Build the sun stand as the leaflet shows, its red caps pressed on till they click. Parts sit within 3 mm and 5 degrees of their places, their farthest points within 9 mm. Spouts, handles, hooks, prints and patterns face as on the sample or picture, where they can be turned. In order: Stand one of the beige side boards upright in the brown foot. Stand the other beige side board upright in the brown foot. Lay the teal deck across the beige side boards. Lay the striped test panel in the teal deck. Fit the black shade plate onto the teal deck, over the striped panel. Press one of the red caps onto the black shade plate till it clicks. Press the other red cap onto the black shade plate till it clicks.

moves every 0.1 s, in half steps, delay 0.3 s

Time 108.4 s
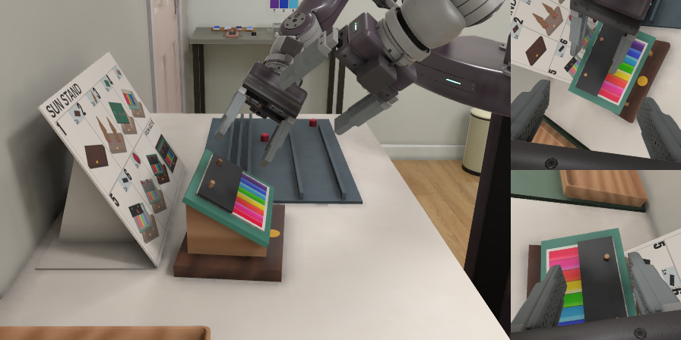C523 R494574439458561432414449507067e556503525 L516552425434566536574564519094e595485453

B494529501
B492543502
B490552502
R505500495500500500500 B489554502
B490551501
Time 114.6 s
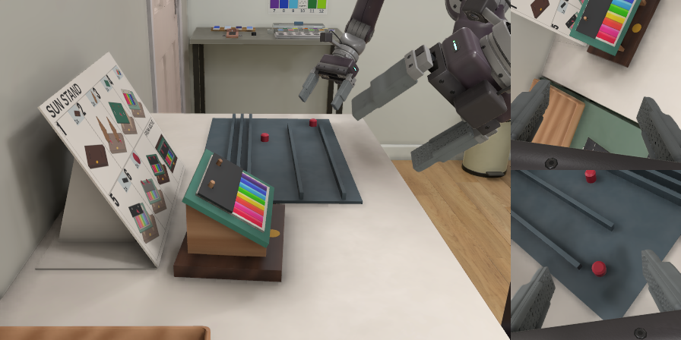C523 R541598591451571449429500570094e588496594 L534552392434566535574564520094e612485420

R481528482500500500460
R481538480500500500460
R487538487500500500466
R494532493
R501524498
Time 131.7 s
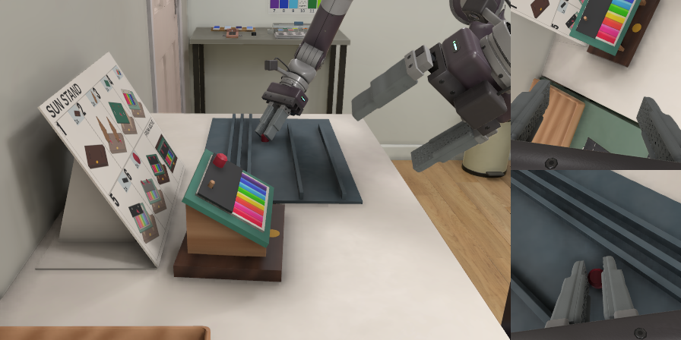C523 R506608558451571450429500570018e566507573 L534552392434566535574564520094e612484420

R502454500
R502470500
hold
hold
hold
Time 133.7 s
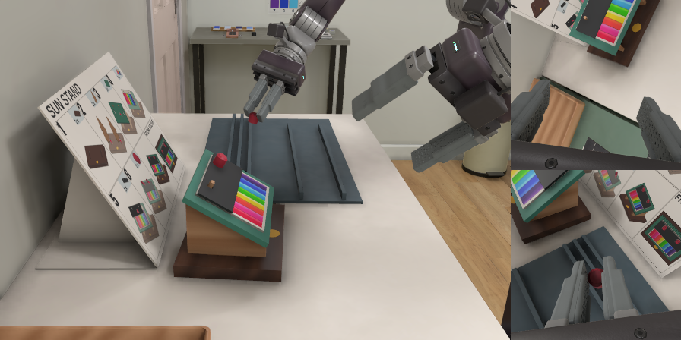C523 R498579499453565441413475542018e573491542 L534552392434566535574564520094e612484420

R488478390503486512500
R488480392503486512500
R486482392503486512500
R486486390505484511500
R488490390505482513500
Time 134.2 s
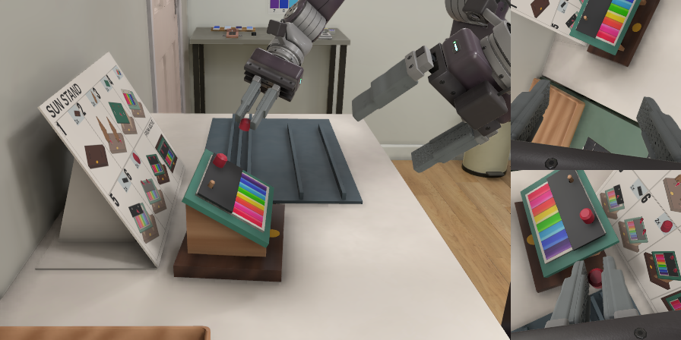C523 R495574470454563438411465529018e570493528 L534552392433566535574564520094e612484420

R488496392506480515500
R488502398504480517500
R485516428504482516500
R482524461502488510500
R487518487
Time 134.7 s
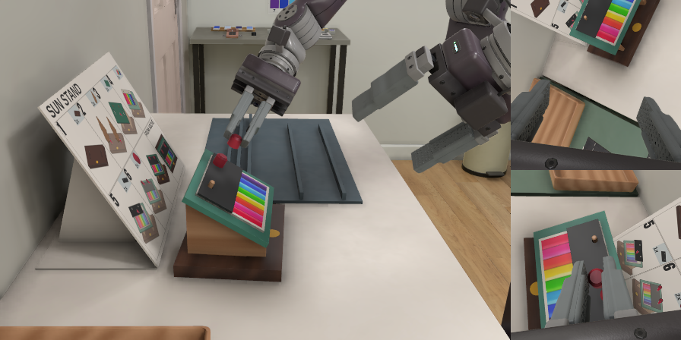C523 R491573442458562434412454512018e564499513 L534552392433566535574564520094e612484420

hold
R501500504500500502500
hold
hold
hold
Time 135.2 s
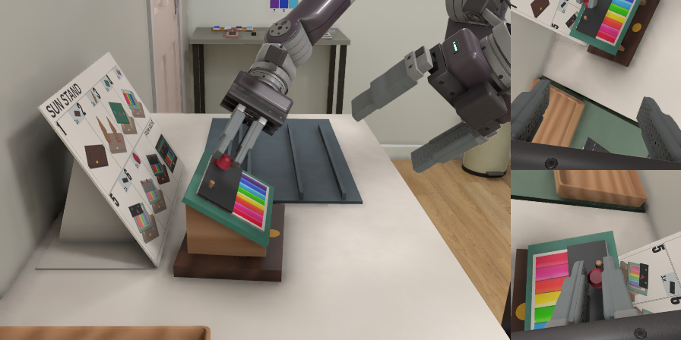C523 R489577436459561432414450507018e561505510 L534552392434566535574564520094e612484420

hold
R499498504
hold
hold
hold
R498500490
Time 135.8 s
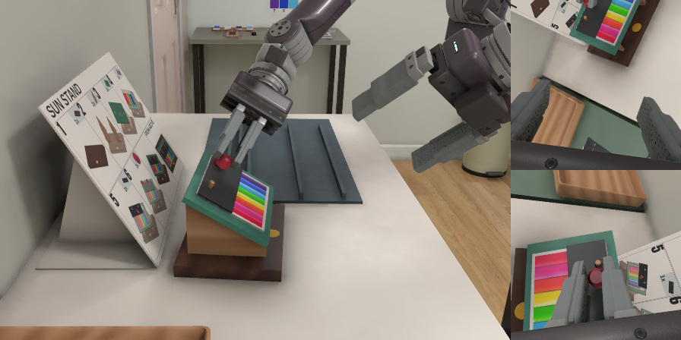C523 R488577436459561432414449507018e561505510 L534552392434566535574564520094e612484420

R494504477
R491510473498502499500
R490510478
R495504489
hold
hold
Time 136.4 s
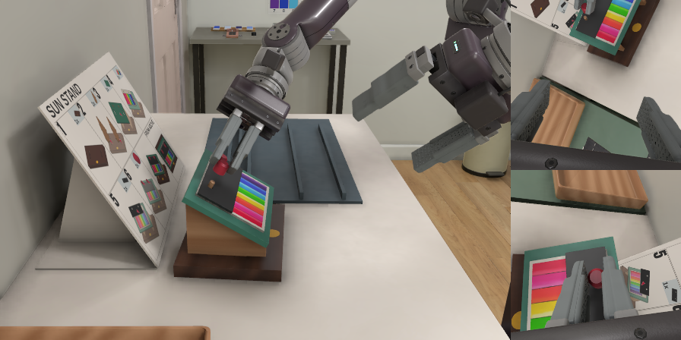C523 R487579432459561432414450508018e559509507 L534552392434566535574564520094e612484420

hold
hold
R500500502
R500502500
R498502500502498500500
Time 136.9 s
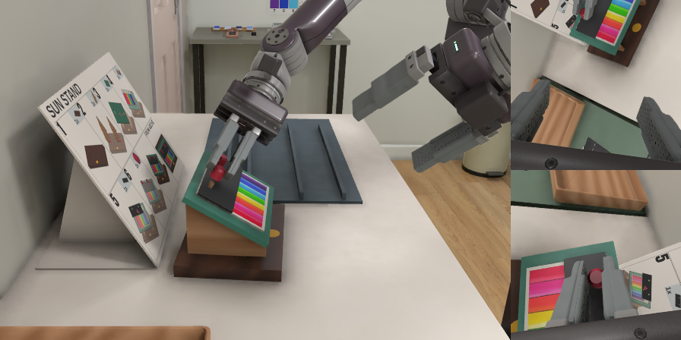C523 R486579430459561432414450508018e559510506 L534552392434566535574564520094e612484420

R498504500
R499504502500500500500
R499502502
R500504502
R500504502
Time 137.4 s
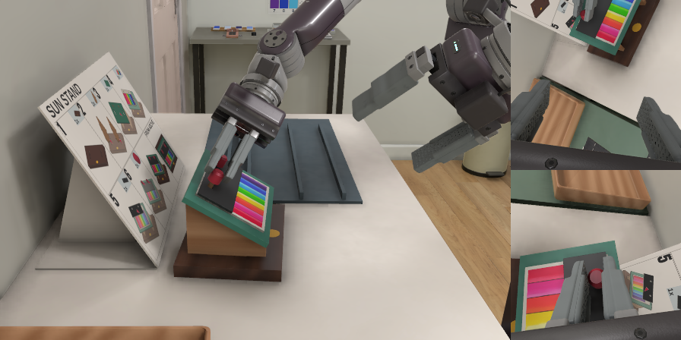C523 R485580430459561432414450507018e558511506 L534552392434566535574564520094e612484420

R499504502
R499504504
R499504504
R501506504
R501508504
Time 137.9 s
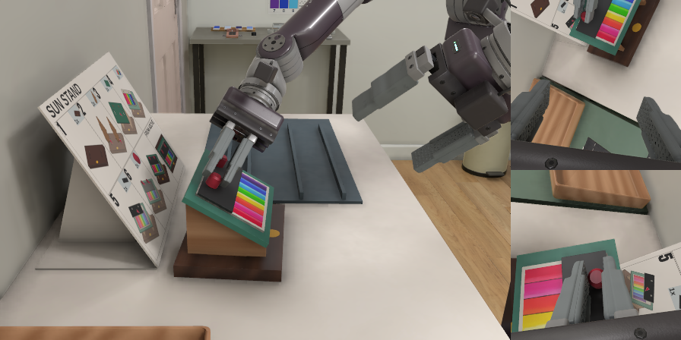C523 R485582430459561432414450507018e557512505 L534552392434566535574564520094e612484420

R501512504
R501514504
R501518504
R499520504
hold
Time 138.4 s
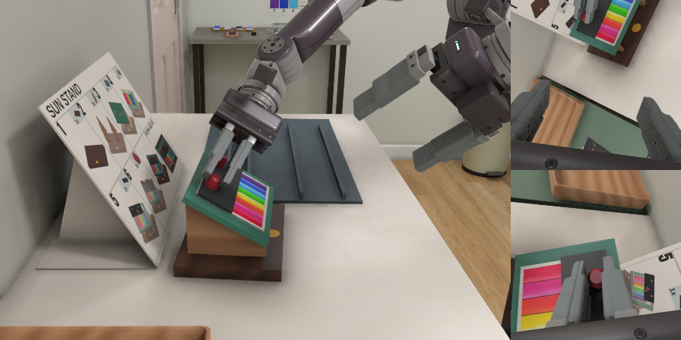C523 R484582430459560432414450507018e557514506 L534552392433566535574564520094e612484420

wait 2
R501522504
R499526504
R499530504
R499536504
hold
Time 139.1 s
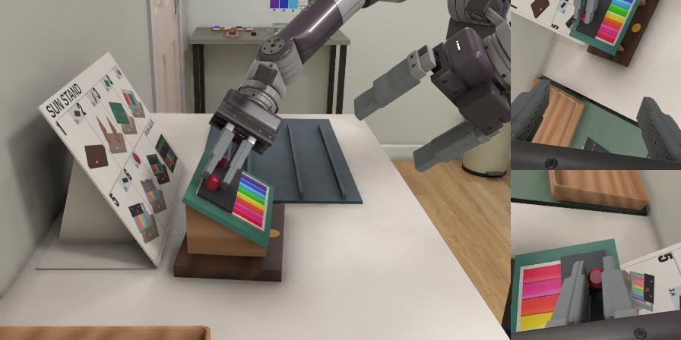C523 R484582430458560431414449508018e557515506 L534552392433566535574564520094e612485420

R499538504
hold
hold
R501536504
R501532504
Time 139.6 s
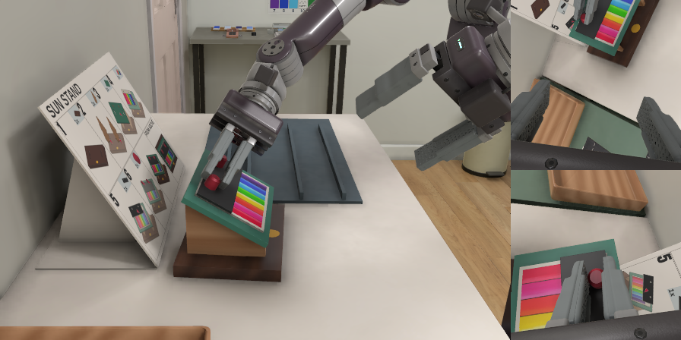C523 R484582430458559431415448508018e557516506 L535551392433566535574564520094e612485420

R501524504
R501516504
R501508504
R501504504503500497519
hold
R500500502500500500500
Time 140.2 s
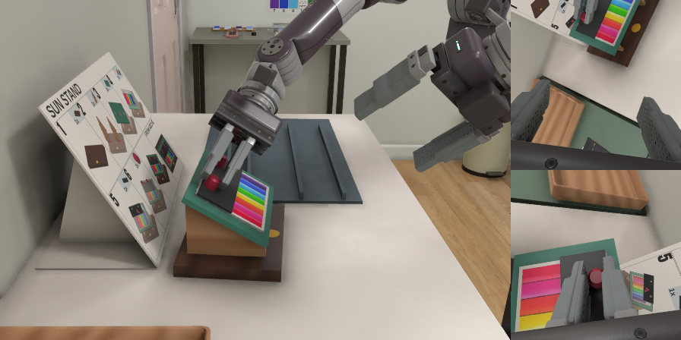C523 R484582430459560432414450508018e557514506 L534552392433566535574564520094e612485420

hold
R507490504
R514480507
R524464513
R531446519
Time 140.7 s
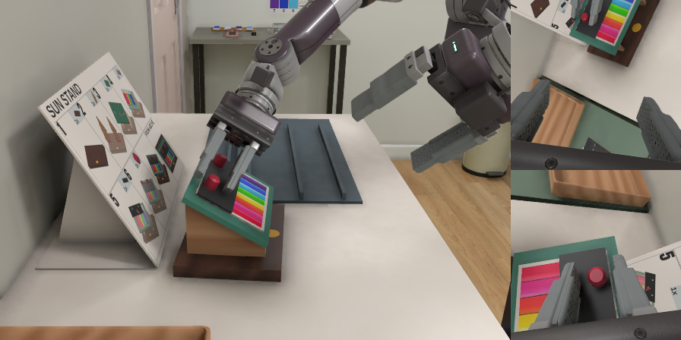C523 R484583430459561432414450507037e557513506 L534552392434566535574564520094e612484420

R536434528500500500540
R536422537500500500540
R533418541500500500540
R529418542500500498523
R524430539
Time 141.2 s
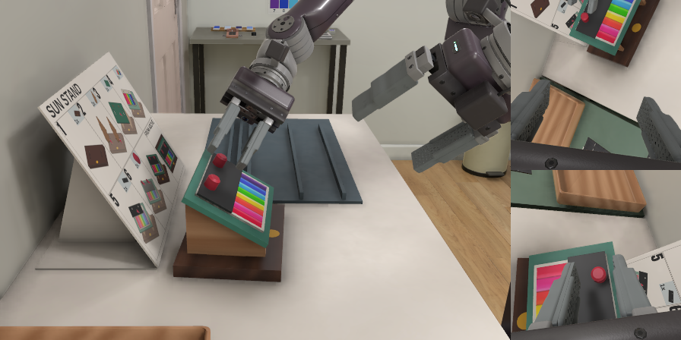C523 R490571434459561432414450507055e564498510 L534552392434566535574564520094e612484420

R520446532
R513466519
R506484509
hold
R501500504
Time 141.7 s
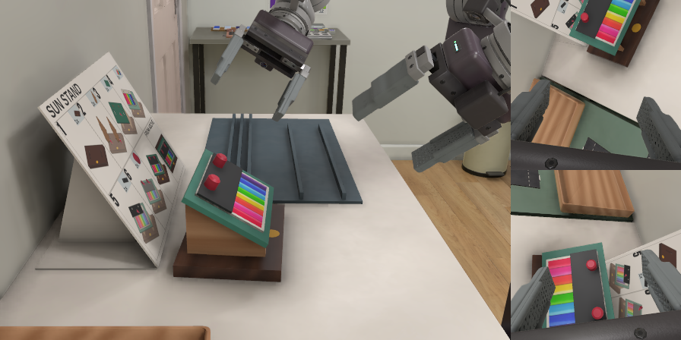C523 R497553443459561432414450508094e571483517 L534552392434566535574564520094e612484420

hold
hold
hold
hold
hold
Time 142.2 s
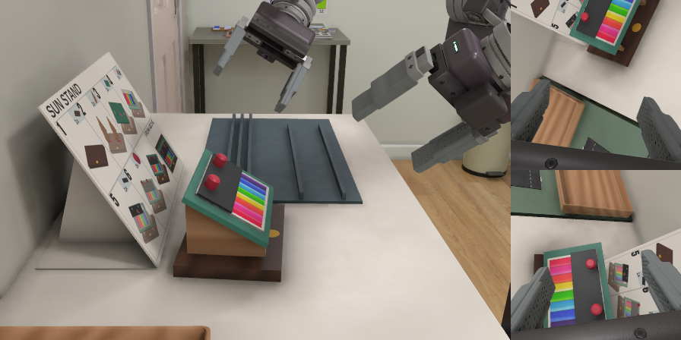C523 R497552444459561432414450508094e571483518 L534552392434566535574564520094e612484420

hold
hold
hold
hold
hold
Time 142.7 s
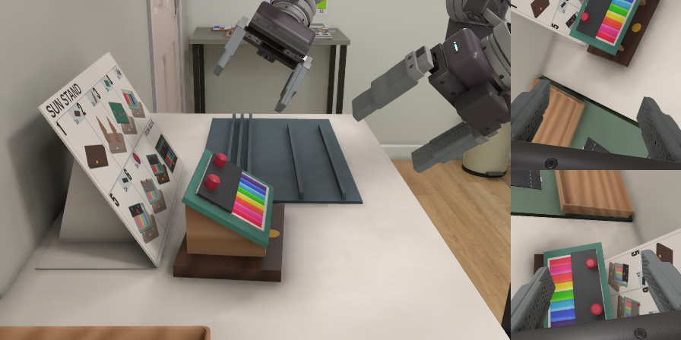C523 R497552444459561432414450507094e571483518 L534552392434566535574564520094e612484420

hold
hold
hold
hold
hold
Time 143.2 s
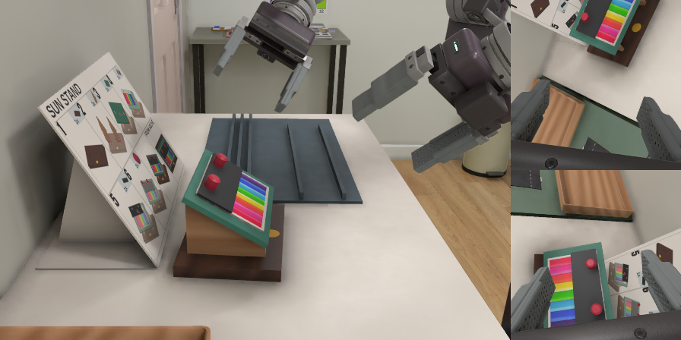C523 R497552444459561432414450507094e571483518 L534552392434566535574564520094e612484420

done
